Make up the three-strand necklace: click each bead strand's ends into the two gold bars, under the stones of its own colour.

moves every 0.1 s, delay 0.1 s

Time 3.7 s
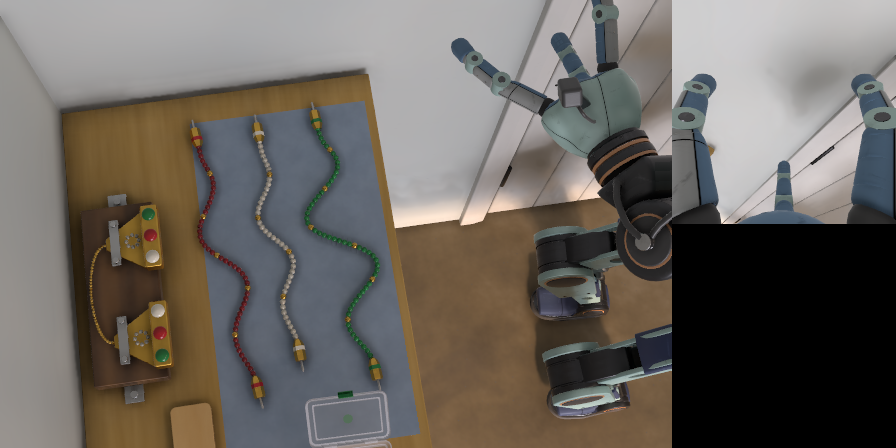C573 R548724371459507591591501542142t500418647i571541647m429541647e626659349

hold
B501501500
B503505500
B506511500
B509517500
B511521500
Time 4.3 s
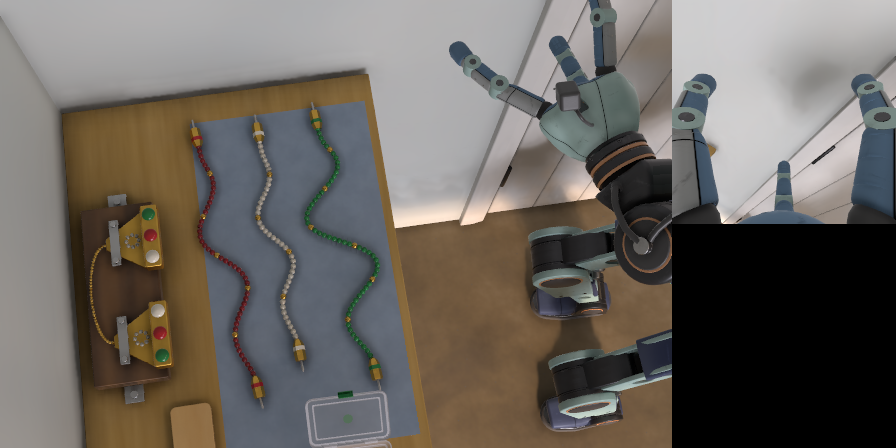C573 R547724369458508591591502542142t500418647i571541647m429541647e625659347

B513525500
B515529500
B517532500
B519534500
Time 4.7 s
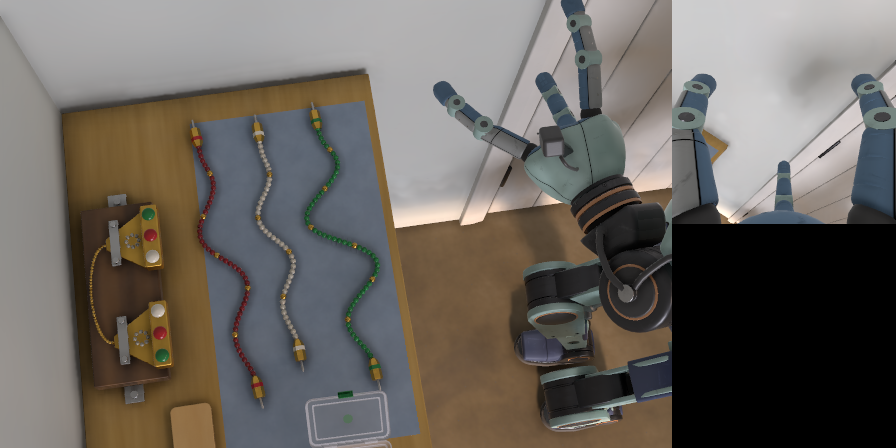C573 R542724356458507591591501542142t500418647i571541647m429541647e619659332

B519535500
B519536500
B519536500
B518534500
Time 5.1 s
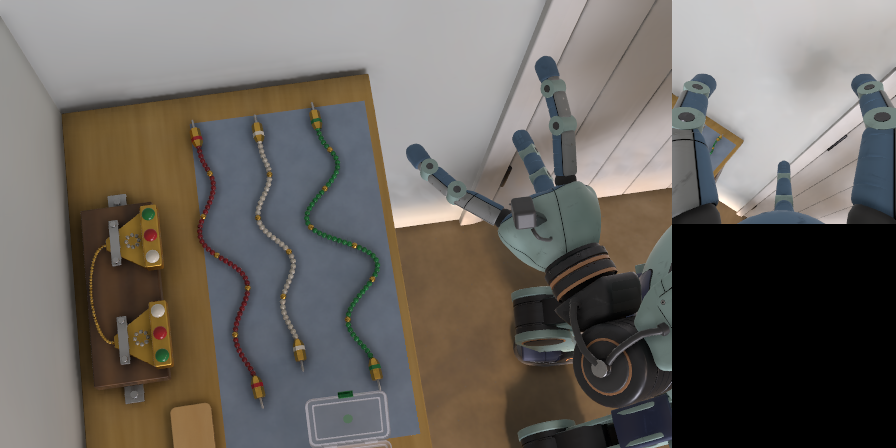C573 R535724339459507591591501541142t500418647i571541647m429541647e613659315

B517532500
B516530500
B515527500
B512522500
